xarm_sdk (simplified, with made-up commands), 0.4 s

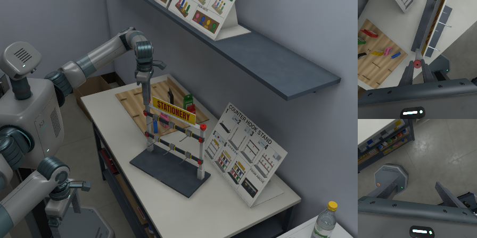R 353 -409 1014, 0 0 -100, 0 -100 0, 128. L 485 261 1083, 0 0 -100, -5 -100 0, 25. Base. Camera 800 -1083 1999, -10 80 -60, 99 12 0
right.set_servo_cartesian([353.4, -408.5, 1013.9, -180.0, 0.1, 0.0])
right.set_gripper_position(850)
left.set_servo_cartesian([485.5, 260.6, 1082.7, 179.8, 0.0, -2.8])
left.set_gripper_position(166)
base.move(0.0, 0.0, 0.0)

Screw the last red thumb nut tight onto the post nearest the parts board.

right.set_servo_cartesian([353.5, -408.7, 1013.8, -180.0, 0.1, 0.0])
left.set_servo_cartesian([485.5, 260.9, 1083.0, 179.7, 0.0, -3.9])
left.set_gripper_position(265)
